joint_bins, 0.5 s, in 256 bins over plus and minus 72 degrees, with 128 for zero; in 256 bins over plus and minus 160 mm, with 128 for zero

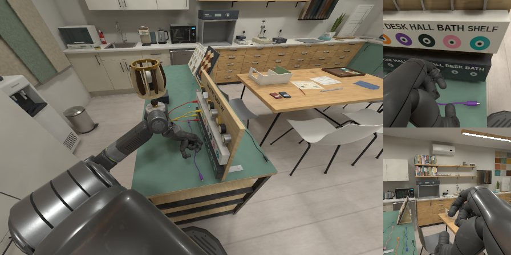R joints 23 46 37 117 98 -75 22, 384 -332 453, 38 79 -49, 78 1 62, 15, tips 17 25 107, 17 68 108, 6 43 75, -10 40 66, -22 39 60. L joints 0 49 4 130 71 -80 26, 329 226 129, -22 -41 -88, -96 28 11, 15, tips 17 -26 107, 18 -69 108, 6 -43 74, -10 -40 66, -22 -39 60. Torso joints 372. Base. Head 35 44. Camera 59 47 609, 59 41 -69, 57 -82 0

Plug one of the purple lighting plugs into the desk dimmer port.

128 128 128 128 128 128 128 41 128 128 128 128 128 128 128 128 128 128 128 128 128 128 128 121 119 113 111 136 142 80 42 128 128 128 128 128 128 128 128 128 128 128 128 128 128 128 128 128 128 128 128 128
